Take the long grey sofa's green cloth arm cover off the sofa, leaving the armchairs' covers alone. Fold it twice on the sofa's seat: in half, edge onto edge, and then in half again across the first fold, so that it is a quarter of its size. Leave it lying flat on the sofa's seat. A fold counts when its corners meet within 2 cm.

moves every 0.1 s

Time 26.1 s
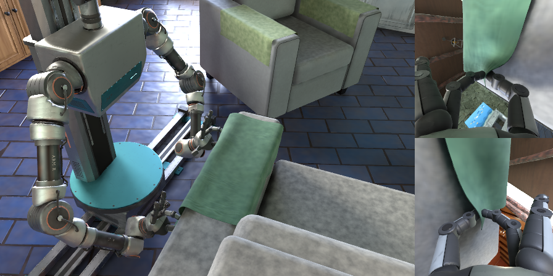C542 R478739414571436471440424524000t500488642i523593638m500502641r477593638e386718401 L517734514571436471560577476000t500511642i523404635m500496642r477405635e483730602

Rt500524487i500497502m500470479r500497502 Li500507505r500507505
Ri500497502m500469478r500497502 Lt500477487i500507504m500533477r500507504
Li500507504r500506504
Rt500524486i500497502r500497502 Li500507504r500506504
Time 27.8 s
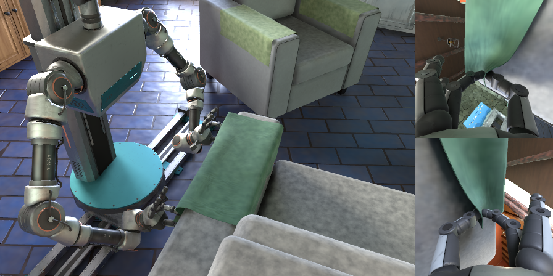C542 R477732415575441469446419522000t500488642i523587641m500502641r477587641e381713396 L517727514575441470554581478000t500511642i523422645m500496642r477422645e484728607

R501459503502500506500e489475480 L503461504503500507500
R505455504503500506500e490476482 L507458505503500506500
R508453504502500506500 L509457505502500505500
R510449503502500505500 L510456505502500505500e512485512
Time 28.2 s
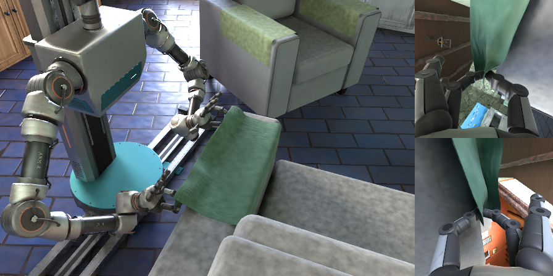C542 R479713416580450467454413518000t500488642i523587641m500502642r477587641e377702388 L519709516581451467546587482000t500511642i523422645m500496642r477422645e488723615

R511451504502500505500t500524487 L511456506502500505500e513485511
R512454504502500506500 L513456505502500506500e512486509
R514455504502499507500m500468477 L516457505503500507500m500534476e512486507
R518457505503499508500 L519458506503500508500e513485506
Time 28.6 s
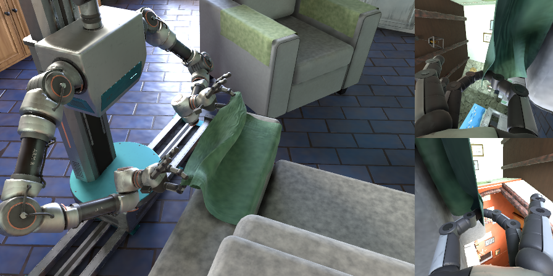C542 R485692418585460465463408515000t500489642i523587641m500503642r477587641e376695384 L525690518585460465537592485000t500511642i523422645m500496642r477422645e493716620

R522459505504500509500m500468476 L522459506503500509500e514484504
R526461506504500510500t500524487 L526460507504499510500e516482503
R528463505504500510500m500467476 L529460507504499511500t500476487e518480501
R529466504505500511500 L529463505505500512500e520478498
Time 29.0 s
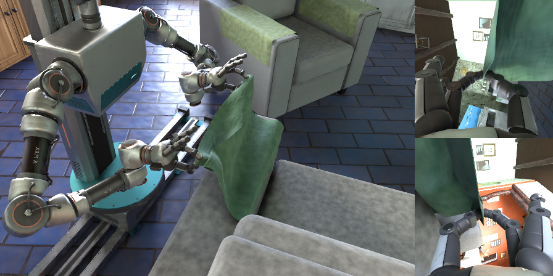C542 R496675420589475463476403509000t500489642i523587641m500503642r477587641e385693382 L537673521590475464523597491000t500511642i523422645m500496643r477422645e500709621

R529469504505500513500 L529466504505500512500e521477495
R528473502505500515500t500524486m500466475 L528470503505499514500m500534475e523476492
R527477500506500516500 L528474501506499516500
R527480498507501516500 L527478498507500517500
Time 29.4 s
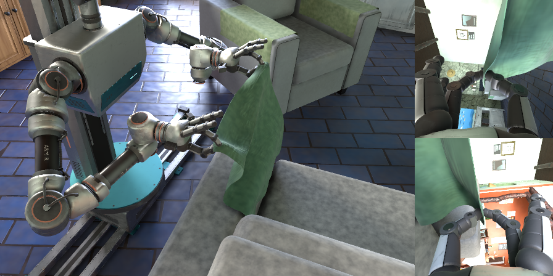C542 R508663421593497463497400501000t500490642i523587641m500503643r477587641e401689382 L549660522593498463502600499000t500511642i523422645m500496643r477422645e510698617

R526483496507501517500e537477500 L526482497506500517500
R524486496506500516500m500465474e532475500 L524485498506500515500
R520488497505500513500e527479502 L520487498505499513500
R514491497504501510500m500465473e520485502 L515490498504499510500m500535474
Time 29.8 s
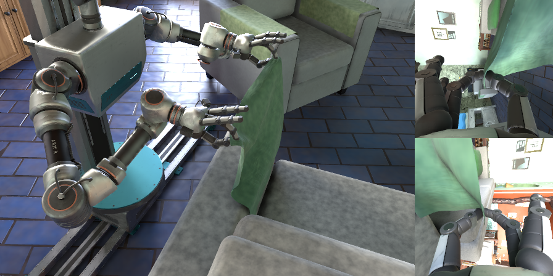C542 R518657420591521464519402492000t500490642i523587641m500504644r477587641e415680383 L559653520591521463480598508000t500511642i523422645m500495643r477422645e518688611

R509494498503501506500e513489502 L510493499502500506500
R504497499502500503500 L505497500501500503500
hold
L500500500
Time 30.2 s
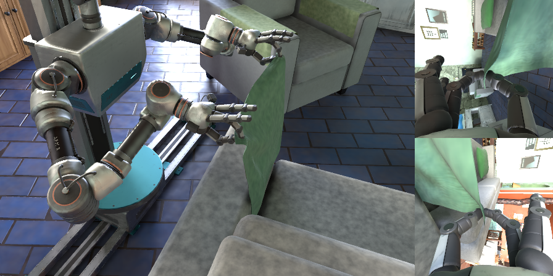C542 R521656419589527464525404489000t500490642i523587641m500504644r477587641e418677383 L561652520589528464475596511000t500511642i523422645m500495643r477422645e519684610

hold
hold
hold
hold
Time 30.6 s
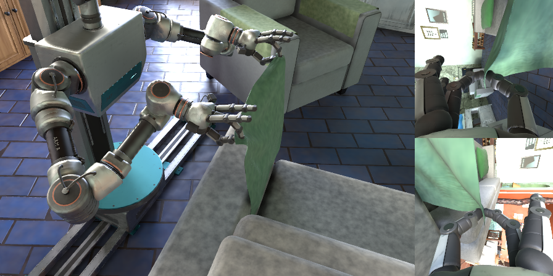C542 R521656419589527464525404489000t500490642i523587641m500504644r477587641e418677383 L561652520589527464475596510000t500511642i523422645m500495643r477422645e519685610

hold
hold
hold
hold
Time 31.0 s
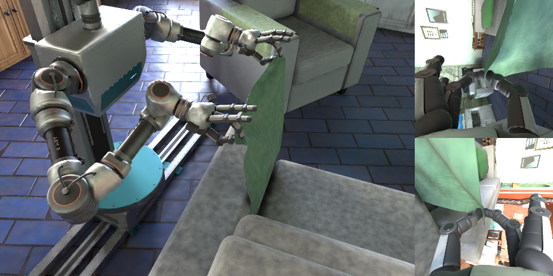C542 R521656419589527464525404489000t500490642i523587641m500504644r477587641e418677383 L561652520589527464475596510000t500511642i523422645m500495643r477422645e519685610

hold
hold
hold
hold
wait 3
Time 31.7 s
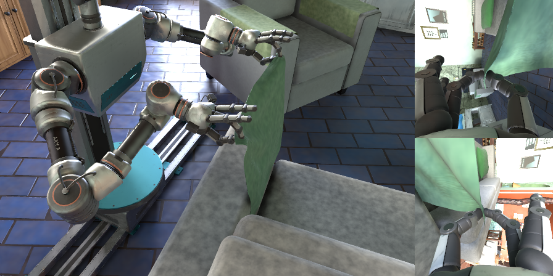C542 R521656419589527464525404489000t500490642i523587641m500504644r477587641e418677383 L561652520589527464475596510000t500511642i523422645m500495643r477422645e519685610

hold
R505499498500500501500 L505501498500500501500
R512498495501500502500 L512502496501500502500
R521499492501500503500 L521506492501500503500
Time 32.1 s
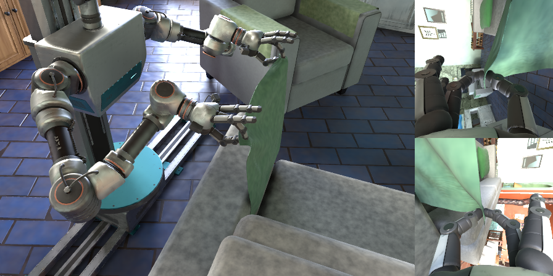C542 R524655418589529464527404488000t500491642i523587641m500504644r477587641e419676384 L565653519589529464473596511000t500511642i523422645m500495643r477422645e520684609

R529502489501500503500 L529509488501500503500
R536507486501500503500 L536513486501500503500e503498491
R541512483501500502500t500523487 L541517484501500503500e503498490
R542516483501500502500 L542520484501500502500e502502488
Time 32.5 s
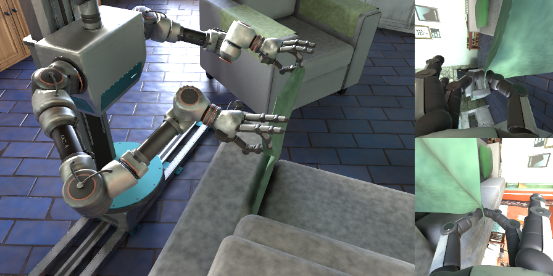C542 R538658412587533464531406487000t500491641i523587641m500504644r477587641e426676387 L579658513587534465468594512000t500511642i523422645m500495643r477422645e521684605

R542520483 L542521484501500501500e502502486
R542521483500499501500 L542521484501500501500
R541521483501499501500e518502512 L542521484
R541521483501500501500e520501514 L542521483500501501500
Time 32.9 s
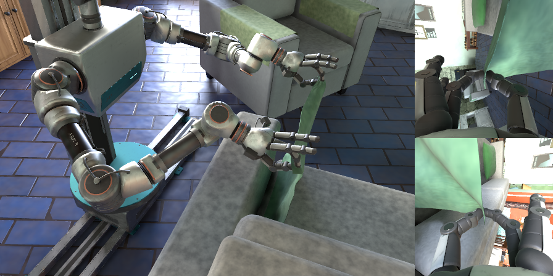C542 R557667405586536465533407486000t500491641i523587641m500504644r477587641e434677392 L597667506587536466467593514000t500511642i523422645m500495643r477422645e522685597

R542521483500500501500e522501517 L542521483500501502500
R542521484500500501500e524499519 L542521484
R542521483501500501500 L542521484501500501500
R541521483501500501500 L541522484501500501500
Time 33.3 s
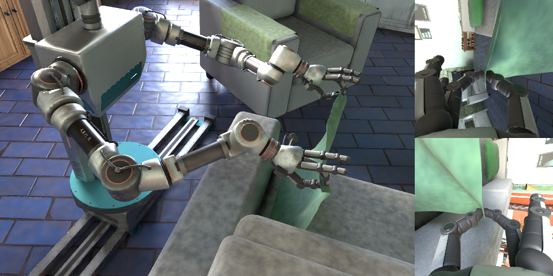C542 R575676397585539465535408485000t500491641i523587641m500504644r477587641e445676400 L616676498585539466464592514000t500511642i523422645m500495643r477422645e523683585

R540522484500500501500 L540522484501500501500
R535525486500500502500 L535525486501500502500
R529529489501500503500 L529529489501500502500
R520533492501500503500 L520534493501500503500e497496475
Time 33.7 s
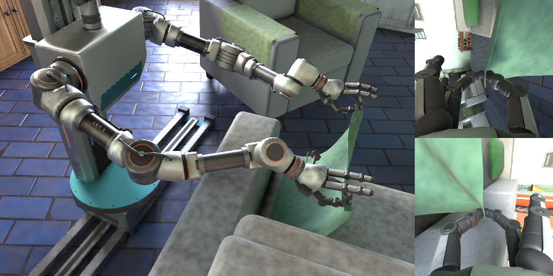C542 R591687391584542466539409483000t500491641i523587641m500504644r477587641e457675413 L631687492584542466461591516000t500511642i523422645m500495643r477422645e523680570

R512538495501500504500 L511539496502500504500
R504542498502500506500m500464472 L504542498502500506500
R499544501503500507500 L499545500503500508500
R494544502504500509500 L495544503504500509500
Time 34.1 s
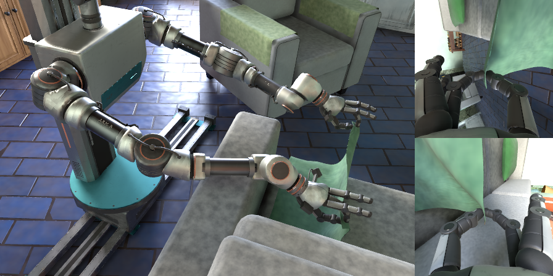C542 R593705390580550467546413481000t500491641i523587641m500504644r477587641e462677423 L634705491580550468453586519000t500511642i523422645m500495643r477422645e521682563

R490543504504500511500e503504507 L490543504504500510500
R486540506505500513500 L485540505505500513500
R482536508506500514500 L482537507506500515500
R477533510507500516500 L477534509507500516500
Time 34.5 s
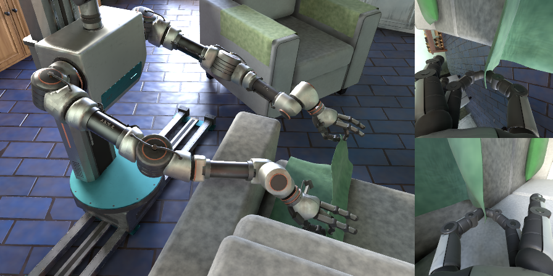C542 R587724393570566472561425475000t500492641i523587641m500505644r477587641e462679424 L628724494570566472439575525000t500510642i523422645m500495643r477422645e519685561

R474530510507500517500t500522487m500463471 L474531510507500517500e501501506
R475526510506500516500 L475525510506500516500
R478521509505500514500 L478519509505500514500m500536473
R483514507504500511500 L484514507504500510500
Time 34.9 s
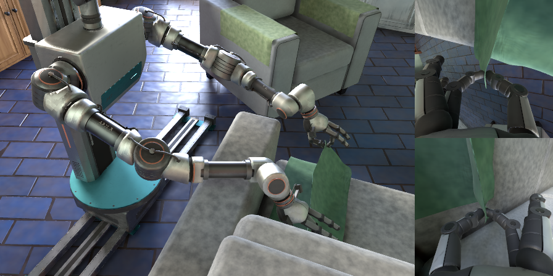C542 R576736398552583479577444468000t500493641i523587641m500505645r477587641e461681423 L616736498551583479423555531000t500510642i523422645m500495644r477422645e519686564

R489508505503500507500 L490509505503500506500
R495504502 L494504502
R498501500m500462470 L498501500501500502500
L500500500
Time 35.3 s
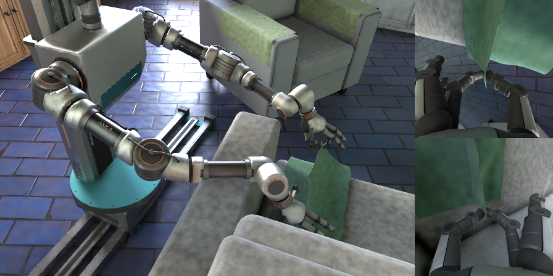C542 R573738398548585481579448467000t500493641i523587641m500505645r477587641e461681422 L614738499547586481420551533000t500510642i523422645m500495644r477422645e519686564

hold
hold
hold
hold
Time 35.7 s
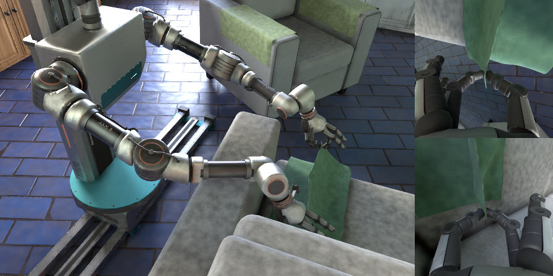C542 R573738398548585481579448467000t500493641i523587641m500505645r477587641e461681422 L614738499547586481420551533000t500510642i523422645m500495644r477422645e519686563

hold
hold
hold
hold
hold
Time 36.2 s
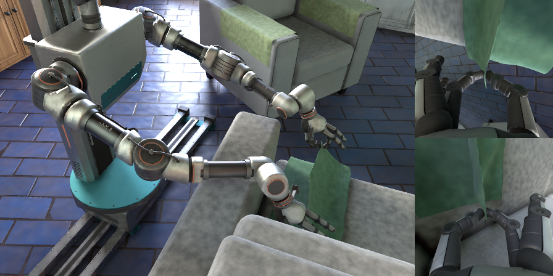C542 R573738398548585480579448467000t500493641i523587641m500505645r477587641e461681422 L614738499547586481420551533000t500510642i523422645m500495644r477422645e519686563

R497503502501500502500 L498502502500500501500
R493506504502500504500 L494506504501500503500
R488510507503500507500 L489510506502500505500
R483514509504500510500 L485514507503500507500
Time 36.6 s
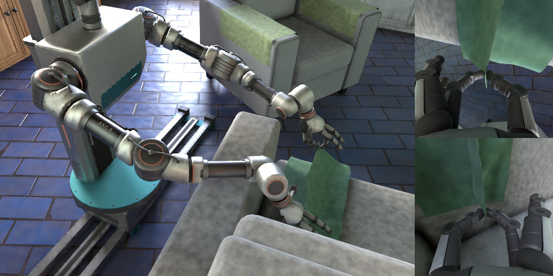C542 R570740400543588483582453466000t500493641i523587641m500505645r477587641e460682422 L611740501544588482418547533000t500510642i523422645m500495644r477422645e519687565

R478517511505500513500 L482518510504500510500
R475519512506500514500 L480520511504500511500
R476519512506500513500 L480519510504500511500
R478518511505500512500t500520489m500462471 L480518509504500510500t500478488i500501500m500534476
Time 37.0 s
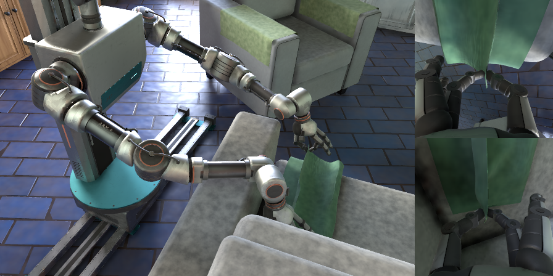C542 R560748405526596490589472463000t500494640i523587641m500506645r477587641e460683423 L603749505530594488412533536000t500510642i523422645m500494644r477422645e518689566

R482515508504500510500t500515493i500504497m500470480r500504497 L483515508504500509500t500484492i500501501m500528483r500501501
R486511506503500508500t500501501i500507495m500490494r500507495 L487511506503500507500t500487494m500523486
R491506504502500505500t500487504i500514489m500510500r500514490 L491506504502500505500t500492497i500494497m500516492r500494497
R494504503501500503500t500491505i500513490m500507501r500513490 L494504502t500500501i500486492m500502499r500486492
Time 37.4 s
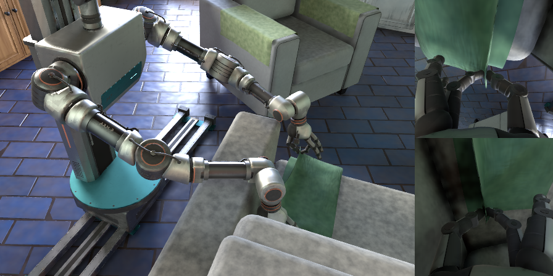C542 R554753408515599494591484462000t500493641i523591638m500508646r477591638e461684425 L597754508521597492410523537000t500511642i523423646m500494644r477423646e518691566

Rt500485504m500513501 Lt500511503i500477485m500486502r500477485
Rt500487502m500513501 Lt500515502m500482502
Rt500491500m500509500 Lt500515502i500487490m500482502r500487490
Lt500508501i500494495m500491501r500494495
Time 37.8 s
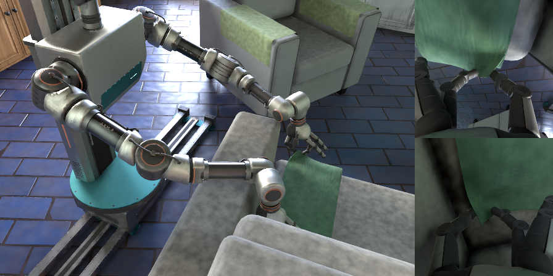C542 R553754409514599495591486462027t500477645i523603629m500522647r477602630e461684425 L596754508520598492409521537025t500522645i523400632m500479646r477401632e518691566

hold
hold
hold
hold
hold
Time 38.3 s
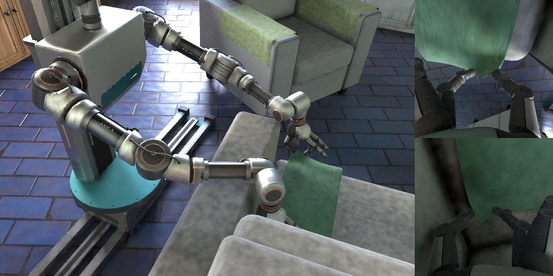C542 R553754409514599495591486462030t500475645i523603629m500523647r477602630e461684425 L596754508520598492409521537031t500525645i523398629m500476647r477398629e518691566

R500499500 L499499501
R500497500500500501500 L498497501500500501500
R500493500e502493498 L497493502
R500488500501500501500 L496487502501500501500
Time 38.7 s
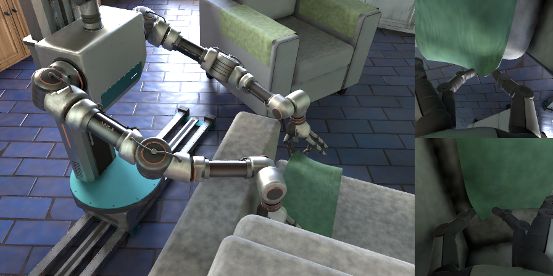C542 R553752409513599495592486462030t500475645i523603629m500523647r477602630e461683425 L595752509519598492409520537031t500525645i523398629m500476647r477398629e518691568

R499480499 L495480502
R500472499500500500500t500497500m500503500 L494472501500500500500t500502500m500498500
R501463498500501498500t500491500m500509500 L495466503499500499500t500508500m500492500e507492518
R500458497501503496500t500497500m500503500 L497464505498499499500t500502500m500498500
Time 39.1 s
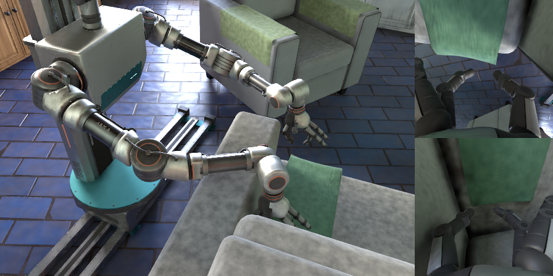C542 R553738408515599495591485461039t500471645i523603629m500528647r477602630e460679420 L593739510520598492409522537038t500528645i523398629m500473647r477398629e520689574

R500456495502507495500t500493500m500506500 L497466507497499500500t500506500m500494500
R500456494504510495500t500497500m500502500 L495470509497500502500t500502500m500499500
R499459494507513496500t500492500m500508500e493485484 L494475511497500503500t500507500m500493500
R498464494509514497500t500488500m500512500 L493480512497499504500t500512500m500489500
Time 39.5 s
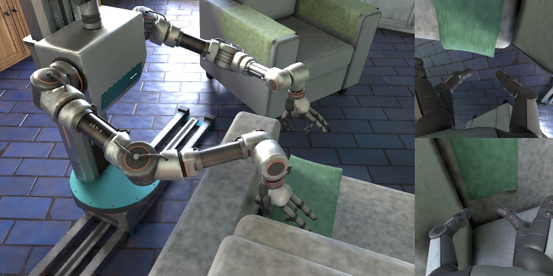C542 R553720406521598500582482445049t500466645i523603629m500533647r477602630e456674411 L590727514518598487409521535046t500533645i523398629m500469647r477398629e522686581

R498469495509515497500t500484500m500516500 L491483512496499503500t500516500m500484500
R497475497509516497500t500481500m500518500 L491484511496500502500t500519500m500482500
R496479498508517498500t500480500m500518500 L491484511496500502500t500520500m500481500
R496482499508517498500 L490485510497500501500t500516499m500486499
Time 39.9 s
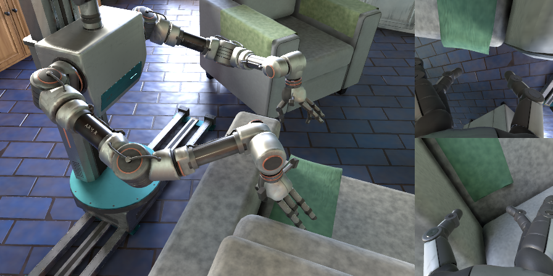C542 R552709404526596506565487425089t500447645i523603629m500553647r477602630e453671407 L586719519515597482408521533087t500552646i523398629m500448647r477398629e522687589

R496484501508516498500 L489486511497500500500
R496486502507516499500 L489485511497500499500
R495488503506517500500 L488485511497500498500m500498500
R495489503506517500500t500499500 L487485511497500497500e496500523
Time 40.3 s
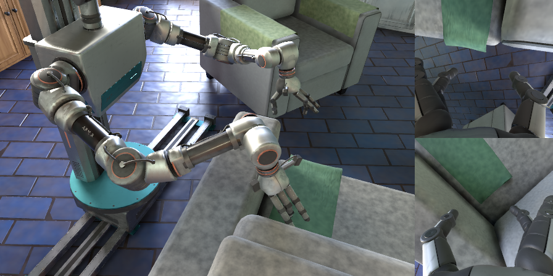C542 R550703406530595509544495410099t500441645i523603629m500557647r477602630e450672404 L581713524518596477409525532099t500559645i523398629m500442646r477398629e521688598

R495490504506517499500 L486485512497500497500t500501500
R495491505505518500500 L486485512497500496500
R495493505503518500500 L485484512498500495500
R496493506502518500500 L484484513499500495500
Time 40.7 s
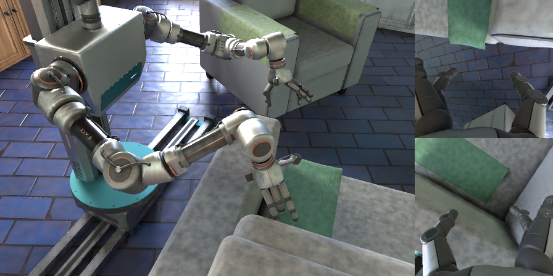C542 R548699408533594507518501402100t500440645i523603629m500557647r477602630e448674403 L575706529525593474411533531101t500560645i523398629m500442647r477398629e518688608

R496493506502518500500e497502498 L483482514499499494500
R496493507501518500500 L482482514500499493500
R496492507499518500500 L481481515501499492500
R496493507498518500500 L481480515501500492500
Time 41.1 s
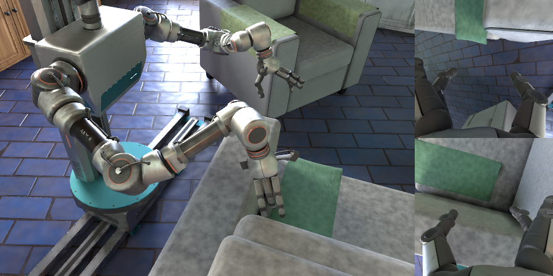C542 R546696410534594499493502400100t500440645i523603629m500557647r477602630e448675403 L568698535535590474414542530101t500560645i523398629m500442647r477398629e515688617

R496493507497517499500 L480480516501500491500
R497493507495517499500 L479480517502499491500
R498493506495515500500 L481481515503499491500
R499494506495513500500 L484483513503499492500
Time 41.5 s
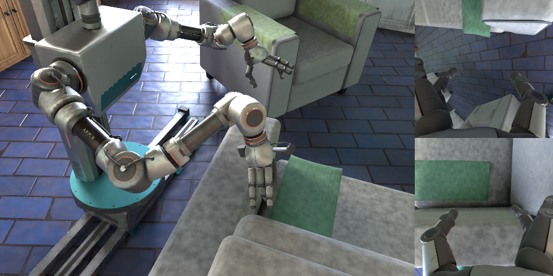C542 R544692413532593484466495406100t500440645i523603629m500557647r477602630e450676405 L558689542549584477422554530101t500560645i523398629m500442647r477398629e513686625

R499496504496509499500 L489488509502500494500e498490511
R499498502497505499500 L493492506501500497500e499489510
R500499501 L496496502501500499500e500493505
R500500501500501501500 L499500501
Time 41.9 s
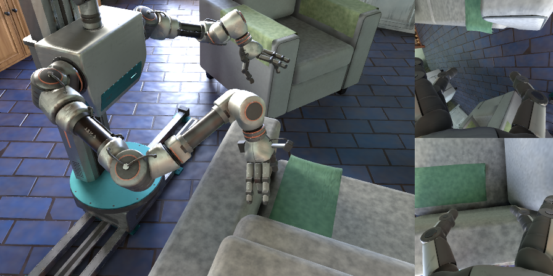C542 R544691413532592478459493409100t500440645i523603629m500557647r477602630e451676407 L556686545553582479424557531101t500560645i523398629m500442647r477398629e512682629

hold
R500500500500500500500
Rm500501500
Rt500498500i500496503m500503500r500496503
Rt500492501i500488509m500508500r500488509
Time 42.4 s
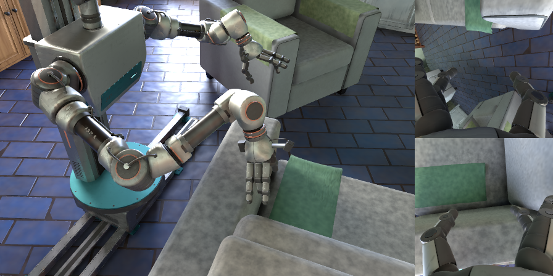C542 R544691414532592478459493409101t500440645i523602630m500558647r477601630e451676407 L556686545553582479424557531101t500560645i523398629m500442647r477398629e512682629

Rt500490502i500481513m500510501r500481513
Rt500486500i500476514m500513500r500477514
Rt500491499r500482509
Rm500506499
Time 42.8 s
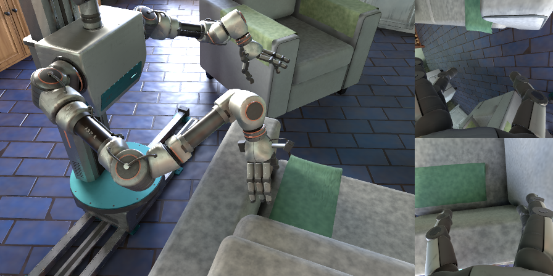C542 R544691414532592478459493409126t500427646i523579645m500572647r477579645e451676407 L556686545553582479424557531101t500560645i523398629m500442647r477398629e512682629

Rt500497499r500495502
Rm500501500
hold
B500502505
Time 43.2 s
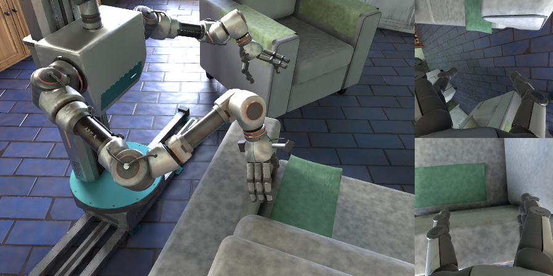C542 R544691414532592478459493409126t500424645i523575647m500574647r477575647e451676407 L556686545553582479424557531101t500560645i523398629m500442647r477398629e512682629

B500506515
B500511527
B501515537
B502519546
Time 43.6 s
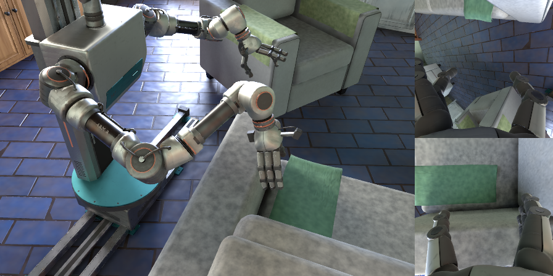C542 R554691429533592481466493406126t500424645i523575647m500574647r477574647e462676415 L556686560554582483422557525101t500560645i523398629m500442647r477398629e507682642

B503522555
B505525562
B506528568
B507530573
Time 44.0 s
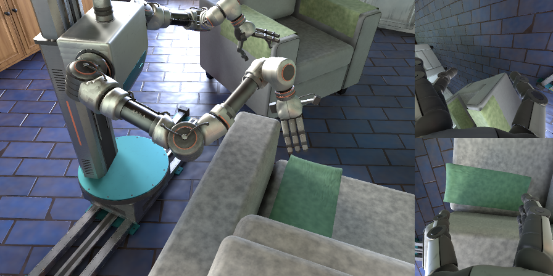C542 R574691463536592486481493402126t500424645i523575647m500574647r477574647e488676440 L555686593556582492419557513101t500560645i523398629m500442647r477398629e490682670

B510531577
B513531578
B514531578
B515529577
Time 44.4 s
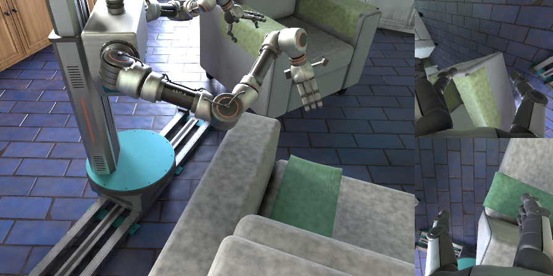C542 R596692526538592496507493401126t500424645i523575647m500574647r477574647e518676476 L544686647557582506418557491101t500560645i523398629m500442647r477398629e465682701

B517526575
B517524571
B516522565
B516518557
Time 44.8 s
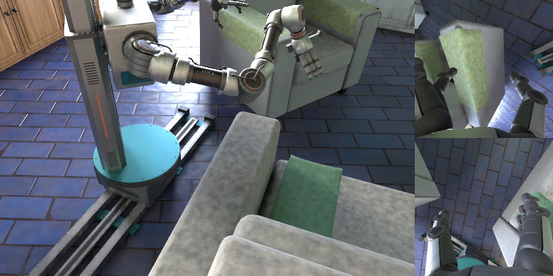C542 R604692574538592503526492404126t500424645i523575647m500574647r477574647e539676514 L530686682554582517422557476101t500560645i523398629m500442647r477398629e439682722

B514514549
B511511540
B509507530
B506505520
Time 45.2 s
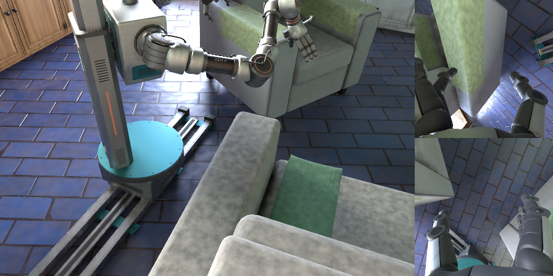C542 R605691608537592508540492408126t500424645i523575647m500574647r477574647e549676537 L516686705551582525426557465101t500560645i523398629m500442647r477398629e423682731

B502503509
hold
hold
hold
